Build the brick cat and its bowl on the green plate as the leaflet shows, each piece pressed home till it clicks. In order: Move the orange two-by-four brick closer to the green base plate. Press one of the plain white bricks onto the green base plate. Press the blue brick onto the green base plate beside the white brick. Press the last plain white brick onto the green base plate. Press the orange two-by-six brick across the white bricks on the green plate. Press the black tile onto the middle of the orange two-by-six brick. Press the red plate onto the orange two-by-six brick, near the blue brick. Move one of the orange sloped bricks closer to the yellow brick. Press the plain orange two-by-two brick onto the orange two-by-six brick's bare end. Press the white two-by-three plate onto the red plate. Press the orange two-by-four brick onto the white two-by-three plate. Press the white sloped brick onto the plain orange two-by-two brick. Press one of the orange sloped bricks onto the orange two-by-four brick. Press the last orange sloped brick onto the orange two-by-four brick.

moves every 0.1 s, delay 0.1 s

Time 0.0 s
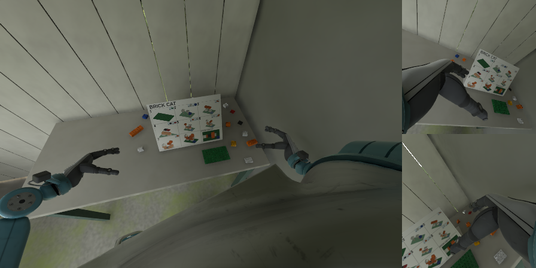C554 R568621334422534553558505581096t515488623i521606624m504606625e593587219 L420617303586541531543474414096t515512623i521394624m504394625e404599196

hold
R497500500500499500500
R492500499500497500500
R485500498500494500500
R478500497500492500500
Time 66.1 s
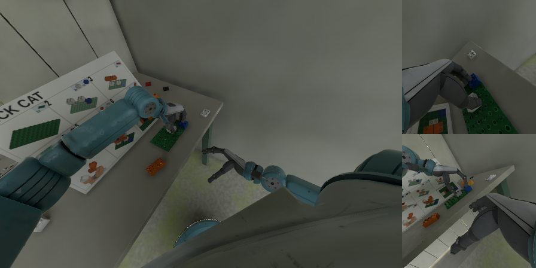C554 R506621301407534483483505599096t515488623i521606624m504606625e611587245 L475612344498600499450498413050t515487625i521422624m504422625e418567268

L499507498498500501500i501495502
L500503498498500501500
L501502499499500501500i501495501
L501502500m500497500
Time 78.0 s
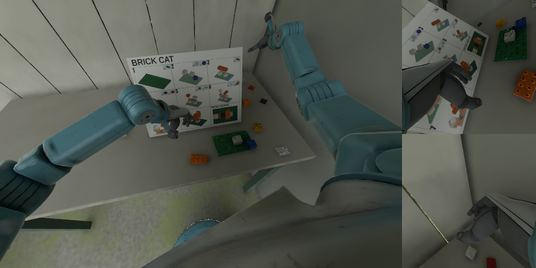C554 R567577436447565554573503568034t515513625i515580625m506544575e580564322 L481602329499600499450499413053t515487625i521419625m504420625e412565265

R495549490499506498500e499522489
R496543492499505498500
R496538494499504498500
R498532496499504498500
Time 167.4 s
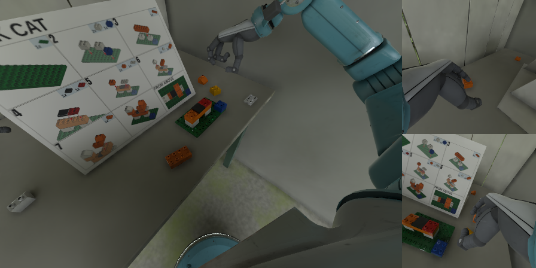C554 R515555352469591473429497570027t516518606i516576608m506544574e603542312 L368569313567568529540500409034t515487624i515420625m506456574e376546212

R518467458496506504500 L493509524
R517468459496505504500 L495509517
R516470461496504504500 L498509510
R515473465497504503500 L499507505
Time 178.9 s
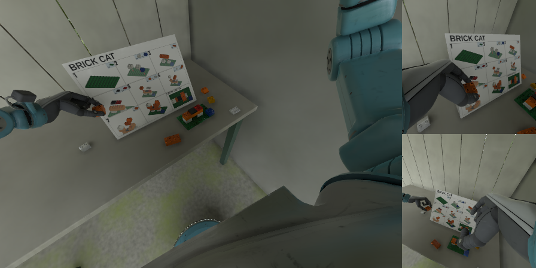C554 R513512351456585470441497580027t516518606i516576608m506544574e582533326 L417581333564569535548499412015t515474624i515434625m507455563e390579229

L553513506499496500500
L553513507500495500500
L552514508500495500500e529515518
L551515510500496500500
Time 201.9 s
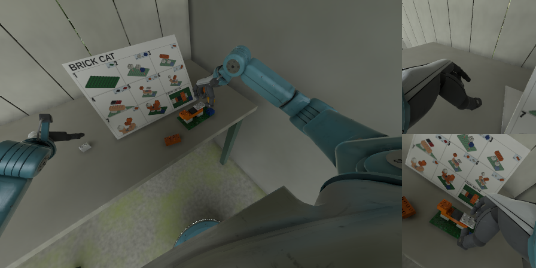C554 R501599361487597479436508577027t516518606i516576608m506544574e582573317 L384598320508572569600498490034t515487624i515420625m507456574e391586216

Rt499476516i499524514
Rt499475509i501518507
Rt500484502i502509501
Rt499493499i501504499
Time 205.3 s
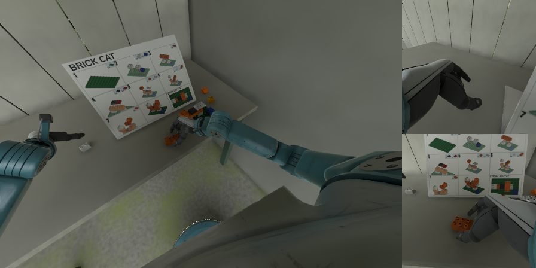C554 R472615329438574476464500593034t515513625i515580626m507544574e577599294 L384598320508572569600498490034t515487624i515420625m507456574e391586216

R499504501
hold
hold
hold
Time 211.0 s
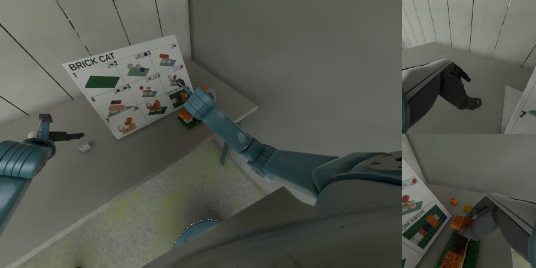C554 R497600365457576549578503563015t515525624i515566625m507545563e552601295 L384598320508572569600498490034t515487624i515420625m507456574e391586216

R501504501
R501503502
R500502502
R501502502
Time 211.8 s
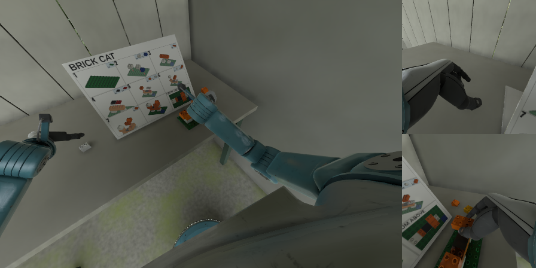C554 R498602367457574552576500564015t515525624i515565625m507545563e555602294 L384598320508572569600498490034t515487624i515420625m507456574e391586216

R500503501
R499504499
R499505498499499499500
R499507498
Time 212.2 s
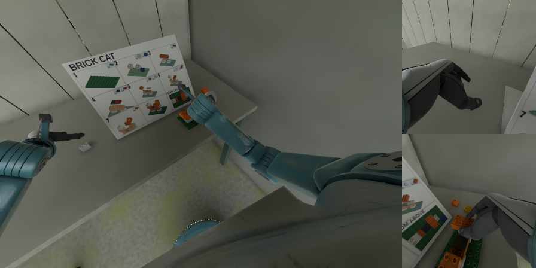C554 R498602367457573552576499564015t515525624i515566625m507545563e556602294 L384598320508572569600498490034t515487624i515420625m507456574e391586216

R499508498
R499508499
R499507499498500499500
hold
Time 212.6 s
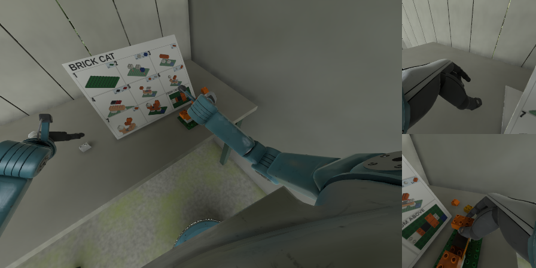C554 R498603367457574552576499565015t516526624i515566625m507545563e556602293 L384598320508572569600498490034t515487624i515420625m507456574e391586216

R499502499499500500500e502499502
R499499499500500501500
R499499499
hold
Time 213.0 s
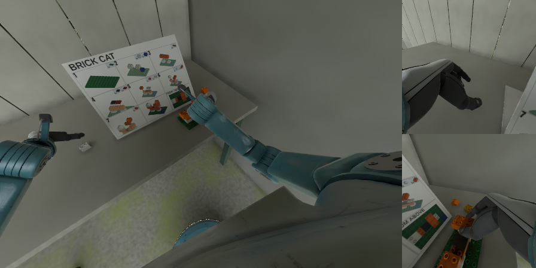C554 R498603366456574552576500565015t515525624i515566625m507545563e556602294 L384598320508572569600498490034t515487624i515420625m507456574e391586216

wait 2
Rt500518495i503482494
Rt500506499i501494499
Rt500499500i500501500
Rt500499500i500501500
Rt500498500i500502500
Rt500498500i500502500
R500496500t500495500i500506500m500500502
R499492499t500490500i500511500m500499506
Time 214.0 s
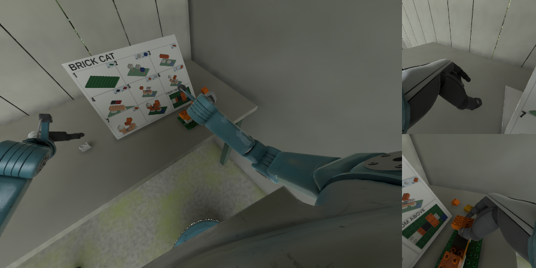C554 R498603366456574552576500565019t515523625i515569626m507545563e556602294 L384598320508572569600498490034t515487624i515420625m507456574e391586216

R495489496m500498507
R492489492m499499507
R489492490t500498500m499500506
R487497489
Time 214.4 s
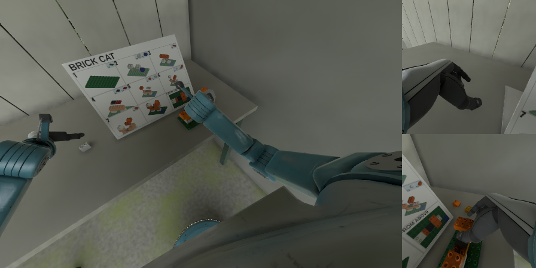C554 R496598365456574552576500565033t515514625i515579626m507543570e553601295 L384598320508572569600498490034t515487624i515420625m507456574e391586216

R489500491
R493501494m500500501
R497503497
R499506499
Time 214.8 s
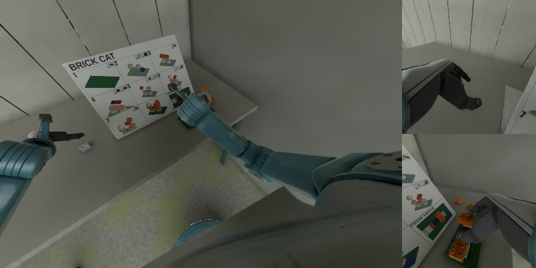C554 R492598361456574552576500565034t515513625i515580626m506544574e550602294 L384598320508572569600498490034t515487624i515420625m507456574e391586216

R500508500499500500500
R501510500498500500500
R502515500496500500500e505501498
R502520500495500500500i499501500e505502498
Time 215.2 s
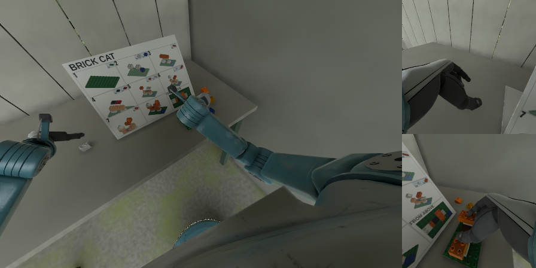C554 R491599361456574552576500565033t515513625i516579626m506543574e550602293 L384598320508572569600498490034t515487624i515420625m507456574e391586216

R501523500494500500500i498502500
R500525500493499500500i498503500
R500525501i496503500
R499523501i494503501
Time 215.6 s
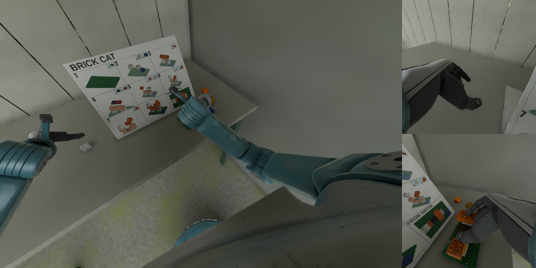C554 R492601361456574552576500565033t515513625i520579625m506543574e551602294 L384598320508571570600498490034t515487624i515420625m507456574e391586217

R498516501495500500500i492503501
R497510501496500500500
R498505502497500501500i491502500
R499502501498500501500
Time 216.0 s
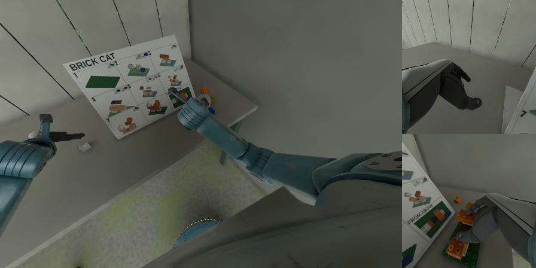C554 R492600361457573552576499565034t515513625i519581626m506543574e551602294 L384598320508572569600498490034t515487624i515420625m507456574e391586216

R500501501i493501500
R500502500498500501500i494501499
hold
R501503500
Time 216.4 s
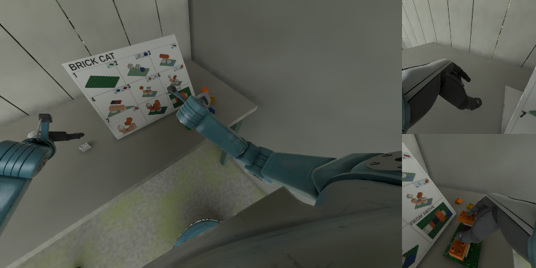C554 R491599361457573553576499565034t515513625i513581626m506543574e550602294 L384597320508572569600498490034t515487624i515420625m507456574e391586216

R501503500i497500500
Ri498500500
R501502500
R501498501i499500500 L500500500
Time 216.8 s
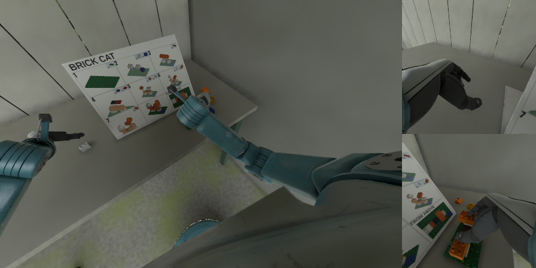C554 R491599361456573552576499565034t515513625i513581626m506543574e550602293 L384597320508572569600498490034t515487624i515420625m507456574e391586216

R502493503 L500499500
R504488512i500499500 L500501500
R507488523i502499500e503490514 L500504500500499500500
R511493535501500501500e508489517 L501507500500497500500
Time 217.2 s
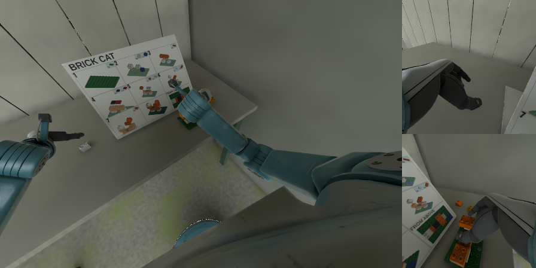C554 R493596364456574551576500565035t515513625i513581626m506543574e549601295 L384598320508572569600498491034t515487624i515420625m507456574e391586216

R515498543 L501507500500495500500
R517502548501500502500 L501507500501491501500
R517504549502500502500 L501507500501487501500
R516506547502501502500 L502507501500484500500
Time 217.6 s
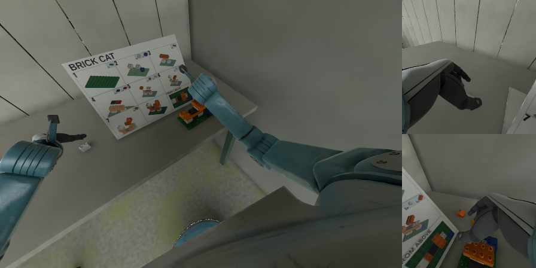C554 R499595383455572552576501565034t515513625i515581626m506543574e552596302 L384600319500571570600499501034t515487624i515420625m507456574e393588217

R515507544502501502500 L502507501500482500500
R513506538e505488513 L502507501501482501500
R512506533502500501500 L503507500501482501500
R510505527 L502506500501482501500
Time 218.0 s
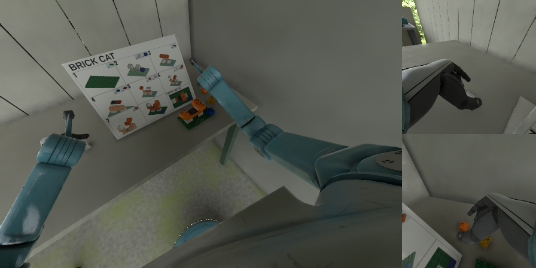C554 R505597401454570554577501564034t515513625i515581626m506543574e554591308 L384603320482570569597499526034t515487624i515420625m507456574e401593225

R507505521501500501500 L502506501500482501500e517502522
R505502515 L502506501500482501500e516500523
R504502510 L502507501501481501500
R502501505 L502507501501482501500e523502522
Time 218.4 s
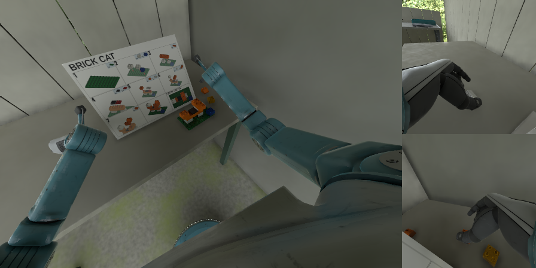C554 R507599409453569555577501564034t515513625i515581626m506543574e554588311 L384606320463569562586500551034t515487624i515420625m507456574e408594234

L502506502501483500500e526502521
R500501500 L502506501500485500500
L501507501500487501500
L500507501500491501500
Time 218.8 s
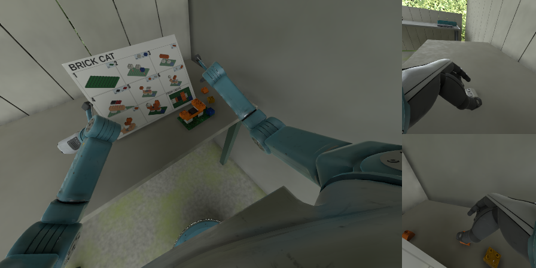C554 R508599410453569555577501564034t515513625i515581626m506543574e554587312 L385609320449569552571500570034t515487624i515420625m507456574e418594243

L500506500500494500500
L500506500
L500505500501499500500
L500504500
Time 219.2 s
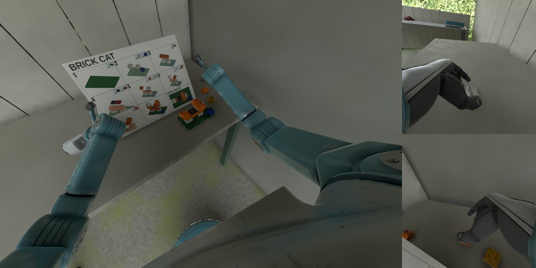C554 R508599410453569555577501564034t515513625i515581626m506543574e554587312 L384611320445568548566500576034t515487624i515420625m507456574e421594246

L500501500500500500500
hold
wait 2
L498502500
L496503500
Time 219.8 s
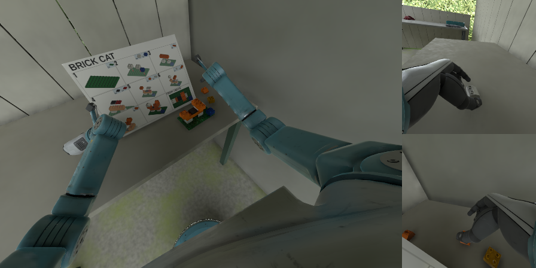C554 R508599410453569555577501564034t515513625i515581626m506543574e554587312 L384612320445568548565500576034t515487624i515420625m507456574e421594246

L494506500
L493509500500501500500
L494511500
L497511500
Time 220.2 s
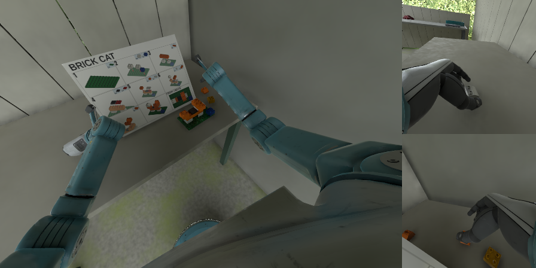C554 R508599410453569555577501564034t515513625i515581626m506543574e554587312 L382614320445568548566500575034t515487624i515420625m507456574e421594246

L499508500
L500506500
hold
hold
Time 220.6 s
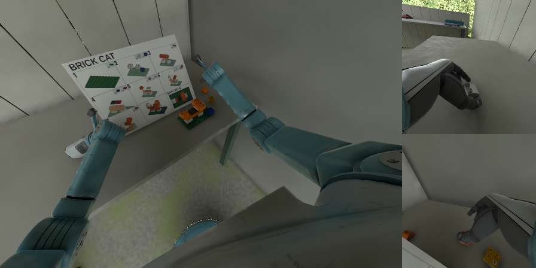C554 R508599410453569555577501564034t515513625i515581626m506543574e554587312 L381618320445568548566500575034t515487624i515420625m507456574e421595245

hold
Lt500495500i500505500
hold
hold
Lt500496500i500504500
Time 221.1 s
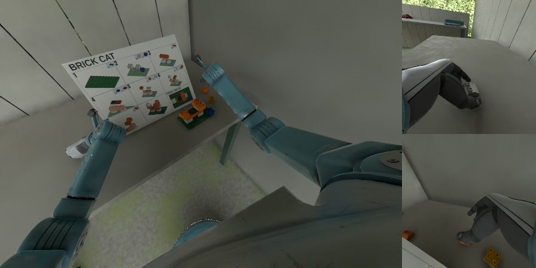C554 R508599410453569555577501564034t515513625i515581626m506543574e554587312 L381618320445568548566500575029t515484624i515423625m507456574e421595245

Li500504500
Lt500497500i500504500
Lt500497500i500504500
Lt500497500i500504500
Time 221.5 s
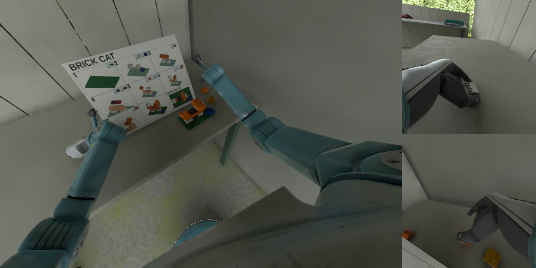C554 R508599410453569555577501564034t515513625i515581626m506543574e554587312 L381618320445568548566500575024t516481624i515428625m507456574e421595245

Lt500497500i500504500
Lt500497500i500504500
Lt500497500i500504500
Lt500496500i500504500
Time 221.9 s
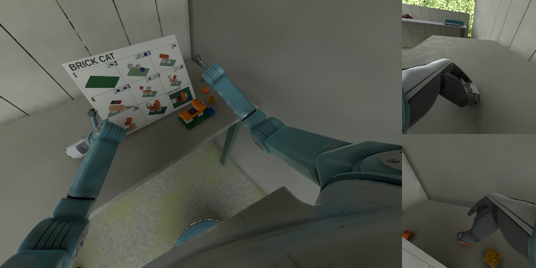C554 R508599410453569555577501564034t515513625i515581626m506543574e554587312 L381618320445568548566500575018t516477624i515432625m507456574e421595245

Li500504499
Lt500488497i501512496m500500497
Lt501479494i503520493
Lt501477493i503521493m500500497
Lt502477493i504521493m500500497
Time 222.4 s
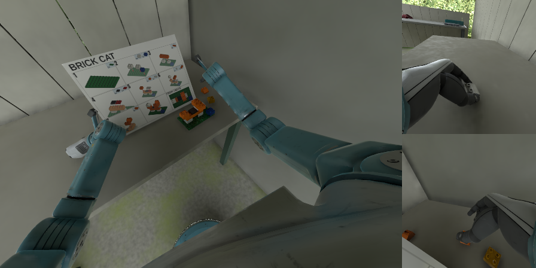C554 R508599410453569555577501564034t515513625i515581626m506543574e554587312 L381618320445568548566500575015t516476624i515435625m507456572e421595245

Lm500500497
Li504522493m500500497
Lm500500497
hold
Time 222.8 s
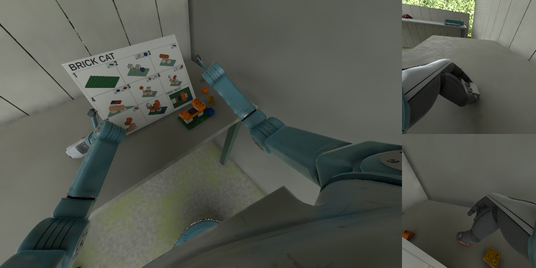C554 R508599410453569555577501564034t515513625i515581626m506543574e554587312 L381618320445568548566500575015t516475624i517434625m507456569e421595245

L501497499i502522492m500500497
L502492498
L507487496500502500500m500500497
L514483493500504500500
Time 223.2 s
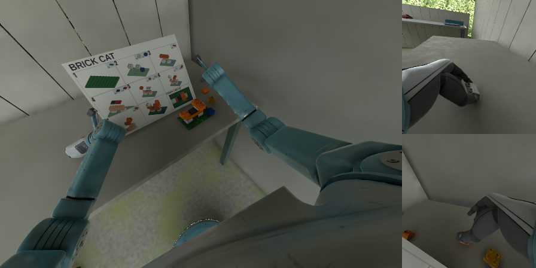C554 R508599410453569555577501564034t515513625i515581626m506543574e554587312 L382616319445568548566500575015t516475624i516434625m507456565e421595245

L523482493500508500500
L530482496500512500500e497505490
L534485499499515500500
L535487501499517500500m500499499
